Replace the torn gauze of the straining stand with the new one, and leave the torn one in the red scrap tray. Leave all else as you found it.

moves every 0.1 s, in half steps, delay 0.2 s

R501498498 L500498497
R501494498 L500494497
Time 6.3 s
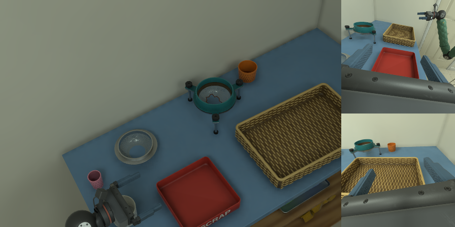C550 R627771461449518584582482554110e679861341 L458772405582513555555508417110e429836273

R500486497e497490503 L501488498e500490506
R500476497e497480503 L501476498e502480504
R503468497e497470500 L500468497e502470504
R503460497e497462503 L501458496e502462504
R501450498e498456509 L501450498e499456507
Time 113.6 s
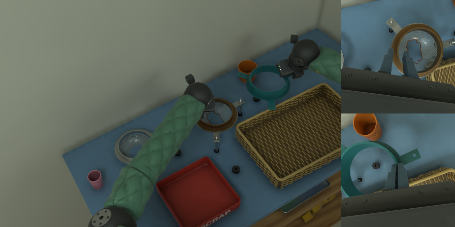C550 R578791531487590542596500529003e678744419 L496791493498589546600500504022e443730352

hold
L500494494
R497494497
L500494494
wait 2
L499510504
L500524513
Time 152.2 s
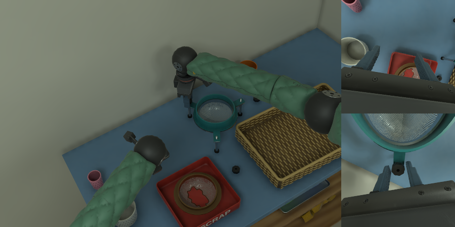C550 R487800512500600500479500402036e584725430 L455782433486591539585491551080e404728299

R504494498500386500500
R504494498499386502500
R504496495500386503500
R505496497502384501500
R504496498502386501500
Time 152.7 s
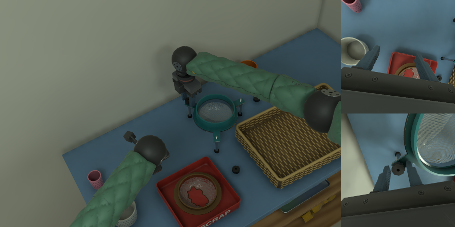C550 R487800512500600499569499427036e584724430 L455782433486591539585491551080e404728300

R503494497500386500500
R504494498500384500500
R504494498500384500500
R505496497499384502500
R505496497499384502500
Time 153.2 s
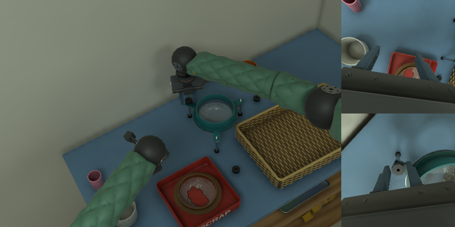C550 R487800512500600500598500522036e584722431 L455782433486591539585491551080e404728299

R504496498500384500500
R503496497502382501500
R503494497500386503500
R505494497499386502500
R504494498500384500500
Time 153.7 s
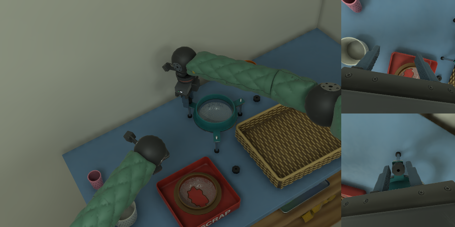C550 R487800512500600500529500596036e585720432 L455782433486591539585491551080e404728300

R504496498500384500500
R503496497500384500500
R503496497500384500500e453504478
R504496498500384500500
R505498497499386502500
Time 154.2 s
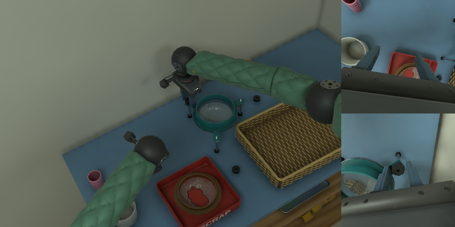C550 R487800512501600500432500573036e585718432 L455782433486591539585491551080e404728299

R505496497499386502500
R504496498500386500500
R503494497500390500500
R501494496500420500500
hold
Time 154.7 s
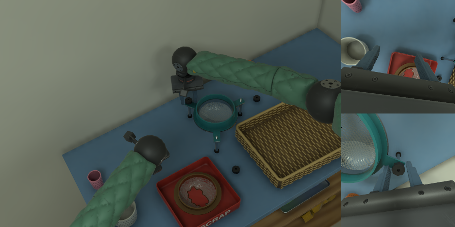C550 R487800512501600500402501479036e585718432 L455782433486591539585491551080e404728299

hold
R505496497500500500464
hold
R504496498
hold
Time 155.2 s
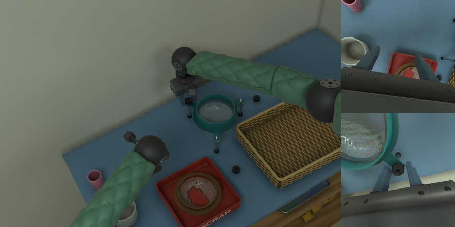C550 R487800512501600500411501455027e585717433 L455782433486591539585491551080e404728299

R504496498500504503500
R504496498500538503500
R504496498500582500500
R504496498500610500500
R503496497500614500500
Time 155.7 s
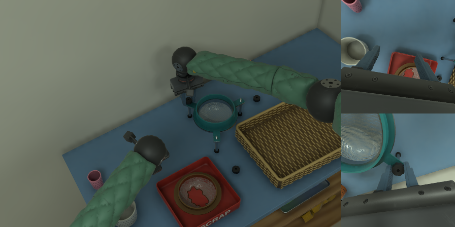C550 R487800512500600500404500473026e585717433 L455782433486591539585491551080e404728299

R504496498500616500500
R505496497500618500500
R505496497500616500500
R505496497500616500500
R505496497500616500500e451512477
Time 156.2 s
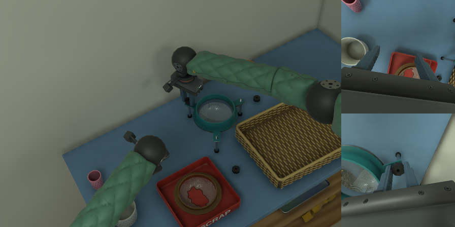C550 R487800512500600500427500568026e585718432 L455782433486591539585491551080e404728300

R505496497500614500500
R504496495500616500500
R504496495500614500500
R504496495500616500500
R504496495500616500500
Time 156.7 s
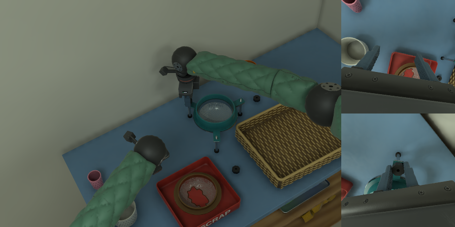C550 R487800512500600500522500598026e585720432 L455782433486591539585491551080e404728299

R504496495498614499500
R505496494498616499500
R504496495500618500500
R504496495500614500500
R504496495500616500500e451510477
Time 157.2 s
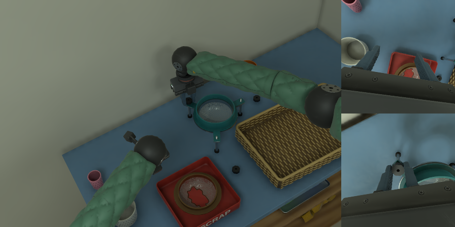C550 R487800512500600499595500530026e585721431 L455782433486591539585491551080e404728299

R504496495500616500500
R504496495500616500500
R504496495500616500500
R503496497500616500500
R503496497498614499500
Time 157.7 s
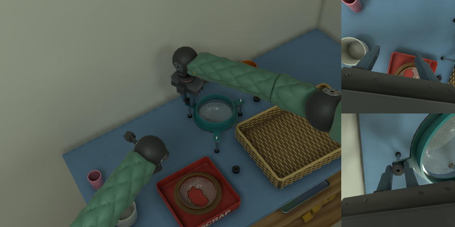C550 R487800512500600500573500432026e585724430 L455782433486591539585491551080e404728299

R503496497498616499500
R503496497500612500500
R503496497500578500500
R503496497500534500500
hold
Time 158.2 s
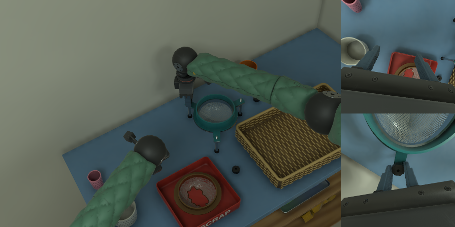C550 R488800512500600500482500402026e585726430 L455782433486591539585491551080e404728300

hold
hold
hold
R503496497500500500510
hold
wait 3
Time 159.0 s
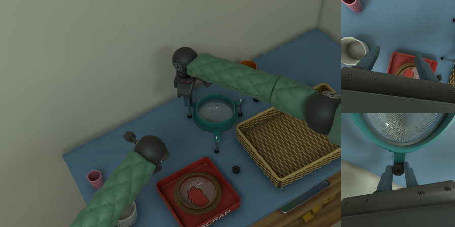C550 R487800512500600500475500403035e584726429 L455782433486591539585491551080e404728300

hold
R505494497500482500500
R505496497499440502500
R504496498499402502500
R504496498500388500500
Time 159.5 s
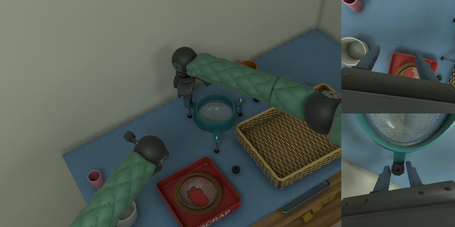C550 R487800512500600500485500401036e584726429 L455782433486591539585491551080e404728299

R503494497502384501500
R503494497499382502500
R504496498500386500500
R503494497500384500500
R505496497502382501500
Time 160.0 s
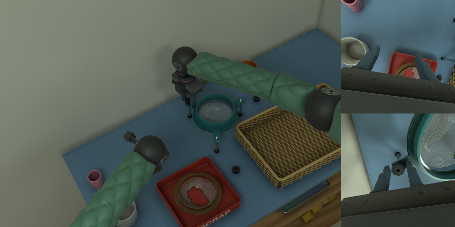C550 R487800512500600499576499435036e584723430 L455782433486591539585491551080e404728299

R505494497500384503500
R505498497499386502500e453498481
R504496498500386500500
R504498495500386500500
R504494498500386500500
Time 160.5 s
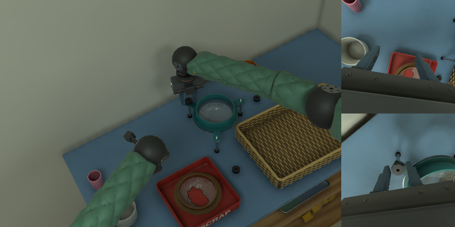C550 R487800512500600499594500533036e585722431 L455782433486591539585491551080e404728299

R503494497499386502500
R503494497500384503500
R504494498502384501500
R504496498500382500500
R503496497500386500500
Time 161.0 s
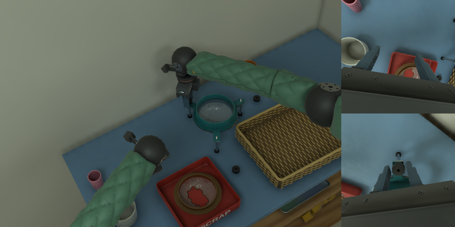C550 R487800512500600500519500598036e585720432 L455782433486591539585491551080e404728300

R505496497500384500500
R505496497499386502500
R504496498499386502500
R504496498500386500500
R504494498500384500500
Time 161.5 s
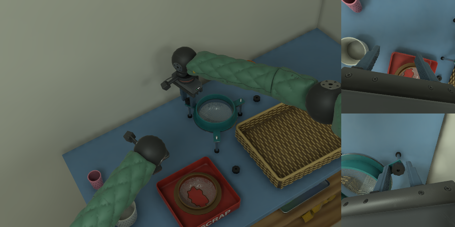C550 R487800512500600500425500567036e585718432 L455782433486591539585491551080e404728299

R503494497500386500500
R503496497500386500500
R504496495500400500500
R503494497499444502500
hold
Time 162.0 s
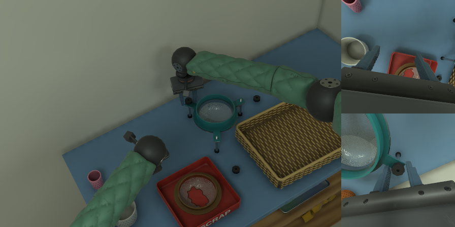C550 R487800512501600500405501469036e585717433 L455782433486591539585491551080e404728299

R503496497500498500500
R505496497500500500464
hold
hold
hold
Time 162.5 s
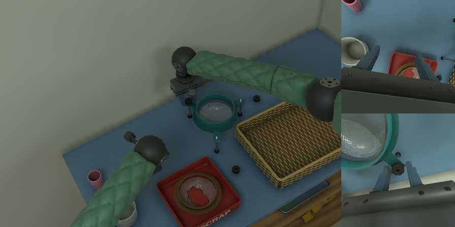C550 R487800512500600500411500455028e585716433 L455782433486591539585491551080e404728299

R503496497502516501500
R503496497502554501500e456514478
R504496495500588500500
R504496495500602500500
R504496495500604500500
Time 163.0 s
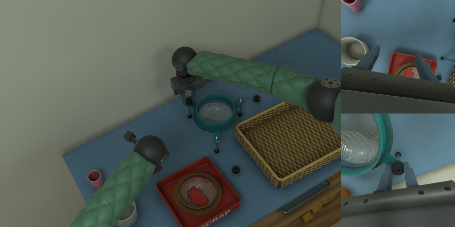C550 R487800512500600500402500479026e585717433 L455782433486591539585491551080e404728300

R504496495500604500500
R504496495500606500500
R504496495500606500500
R504496495500604500500
R504496495498606499500
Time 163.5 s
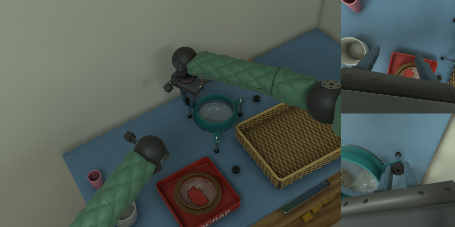C550 R487800512500600500426500567026e585718432 L455782433486591539585491551080e404728299

R504496495498606499500
R504496495500604500500
R504496495500604500500
R504496495500606500500
R503496497500604500500e445510475
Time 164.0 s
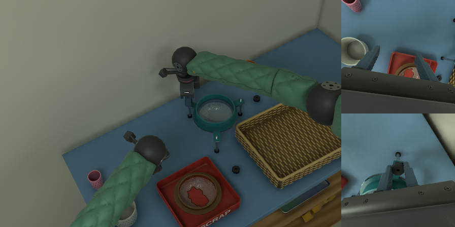C550 R487800512500600500511500599026e585719432 L455782433486591539585491551080e404728299

R503496497500604500500
R503496497500606500500
R504496495500604500500
R504496495500604500500
R504496495500606500500
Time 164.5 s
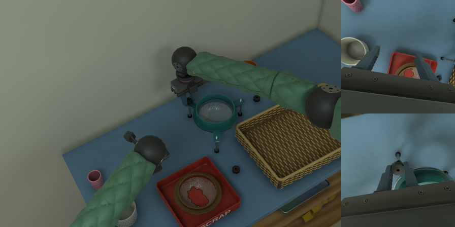C550 R487800512500600500587500549026e584721431 L455782433486591539585491551080e404728299

R504496495500596500500
R504496495500572500500
R504496495500552500500
R504496495500542500500
R505496497500540500500
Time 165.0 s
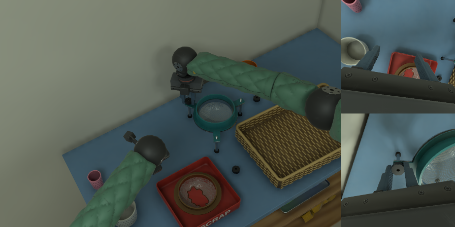C550 R487800512500600500596500471026e585723431 L455782433486591539585491551080e404728299

R505496497500540500500
R505496497500540500500
R503496497498540499500
R503496497498542499500
R503496497500540500500
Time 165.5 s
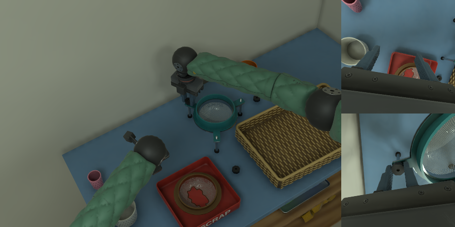C550 R487800512499600500579500439026e585723431 L455782433486591539585491551080e404728299

R505496497500540500500
R505496497500542500500
R505496497500540500500
R504496495500540500500
R504496495500536500500
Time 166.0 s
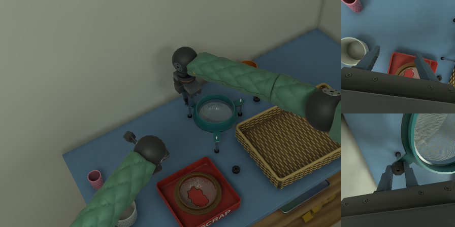C550 R487800512500600500551500414026e585724430 L455782433486591539585491551080e404728299

R505496497500528500500
R505496497500518500500
R504496495500514500500
R504496495500514500500
R503496497500514500500
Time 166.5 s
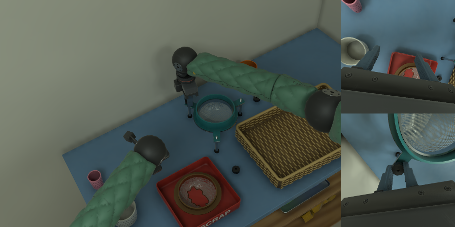C550 R487800512500600500528500404024e585724430 L455782433486591539585491551080e404728299

R504496495499514502500
R504496495500496500500
hold
hold
hold
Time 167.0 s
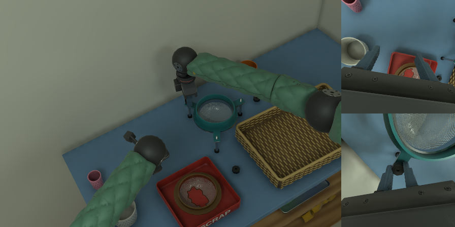C550 R487800512500600500523500403024e585724430 L455782433486591539585491551080e404728299

hold
R505496497500500500518
hold
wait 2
R503486497
R501462498
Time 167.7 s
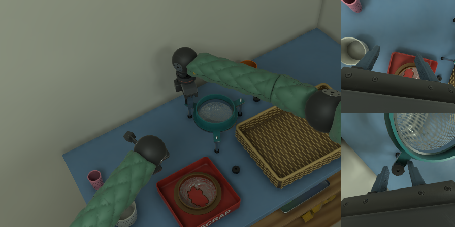C550 R488800512500600500524500403042e585724430 L455782433486591539585491551080e404728299

R506438500502488501500
R514426502502462501500
R535432506500436500503
R562460513499416502500
R588490520497406500500
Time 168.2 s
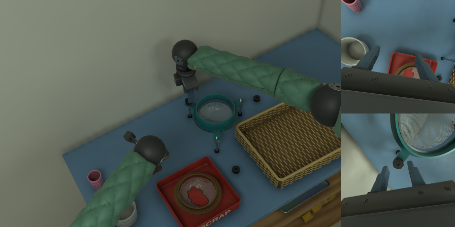C550 R488790512500600501535501406042e590721433 L455782433486591539585491551080e404728300

R606508524500406500500
R608516524500406500500
R613520525500406500500
R610518522500404500500
R608518524500406500500
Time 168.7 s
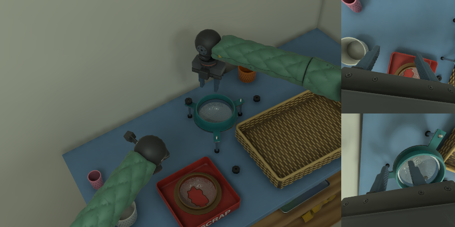C550 R510788518500600501592500461045e611719438 L455782433486591539585491551080e404728299

R610520525500404500500
R608522524500404500500
R602530522500402500500
R587544519498402499500
R565560513500400500500
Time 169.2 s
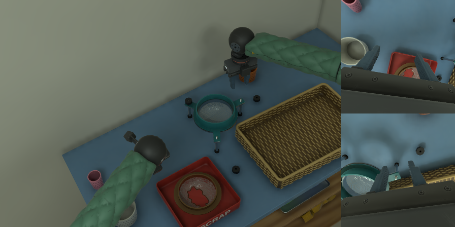C550 R538794524500600500590500545045e634719440 L455782433486591539585491551080e404728299

R543580508500398500500
R526578504500414500500
R508544499500452500500
hold
hold
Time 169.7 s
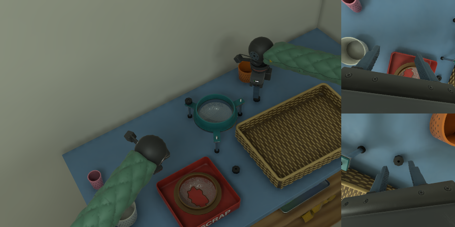C550 R554811528500600499524501597045e639723438 L455782433485591539585491551080e404728299

R501494496
R500502497
R498518496
R498530496
R500530497
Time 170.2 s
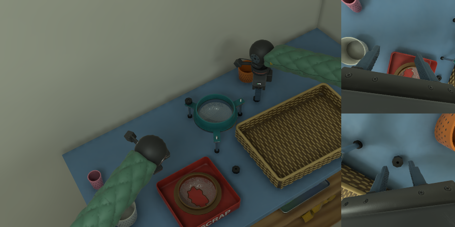C550 R555813528500600499518501598045e639724438 L456782433485591539585491551080e404728299

R500522497503500500500
R501512496
R503504497
R503498497500500500500
hold
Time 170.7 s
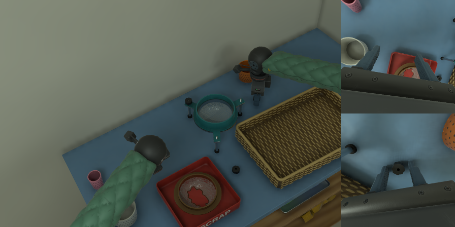C550 R554820528500600500518500598045e637727437 L455782433485591539585491551080e404728299

hold
R500496497500500500460
R500496497500500500460
R501496498500500500460
R501496498500500500460
R500496497500500500490
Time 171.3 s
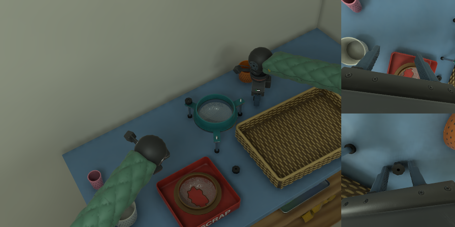C550 R554821528500600500518500598033e636727436 L455782433485591539585491551080e404728299

R500496497500500500490
R501496496500500500490
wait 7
R498496496
hold
hold
hold
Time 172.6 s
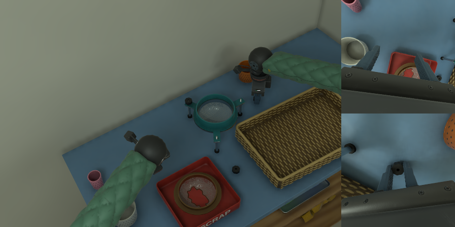C550 R554821528500600500518500598024e636727436 L455782433485591539585491551080e404728299

R500482497500488500500
R500466497500472500500
R498450496502448501500
R497442495502428501500
R492440494500416500500
